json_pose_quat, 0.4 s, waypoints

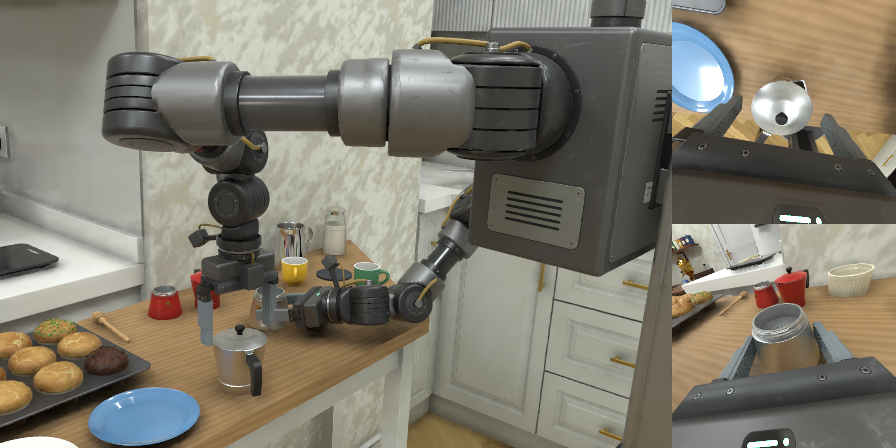R 630 74 34, 89 42 -18, 43 -90 0, 78. L 473 278 101, 0 0 -100, -2 -100 0, 110. Base. Camera -295 873 522, 67 -70 -25, -72 -69 4
{"right": {"position": [0.630, 0.074, 0.034], "rotation": [0.139, -0.750, -0.169, -0.625], "gripper": 0.078}, "left": {"position": [0.473, 0.278, 0.101], "rotation": [0.000, -1.000, 0.010, -0.001], "gripper": 0.110}, "base": [0.000, 0.000, 0.000]}

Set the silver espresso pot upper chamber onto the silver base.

{"right": {"position": [0.630, 0.074, 0.033], "rotation": [0.141, -0.751, -0.168, -0.624], "gripper": 0.068}, "left": {"position": [0.473, 0.278, 0.069]}}
